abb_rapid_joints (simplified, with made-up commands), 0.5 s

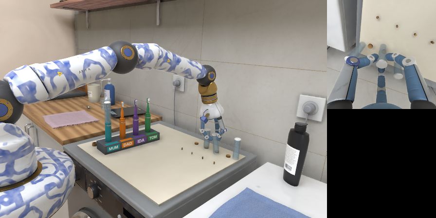R joints -1 68 -23 43 20 58 -95, 752 -111 87, 23 -11 -97, 17 98 -7, 18, tips 0 -16 145, 15 10 146, -14 8 146. Torso joints 587. Base. Camera -27 -634 441, 66 70 -26, 73 -68 3
MoveAbsJ [-0.6,67.6,-23.2,42.7,19.7,58.4,-95.1], v10, fine, tool0;
g_MoveTo 17.8;
Set_thumb [0.0,-15.8,144.9];
Set_index [15.4,10.4,146.1];
Set_middle [-14.3,8.1,145.6];
Set_torso [587.4];
Set_base [0.0,0.0,0.0];

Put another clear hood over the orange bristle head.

MoveAbsJ [-8.6,55.4,-27.0,57.5,21.0,58.9,-94.8], v200, fine, tool0;
g_MoveTo 25.2;
Set_thumb [0.0,12.1,126.0];
Set_index [-21.2,-12.1,112.9];
Set_middle [21.2,-12.8,114.0];
Set_base [0.1,0.1,0.0];
